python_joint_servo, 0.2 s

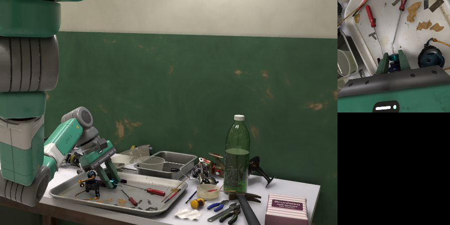R joints -50 29 35 86 -47 -101 -70, 515 115 780, 20 -46 -86, -93 20 -32, 27. Torso joints 116. Camera -611 -563 1236, 90 39 -17, 41 -91 3
arm.servo_j([-0.869, 0.500, 0.615, 1.504, -0.828, -1.768, -1.218])
arm.gripper.move(0.027)
torso.move(0.116)

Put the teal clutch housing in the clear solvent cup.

arm.servo_j([-0.866, 0.488, 0.617, 1.521, -0.823, -1.771, -1.228])
arm.gripper.move(0.000)
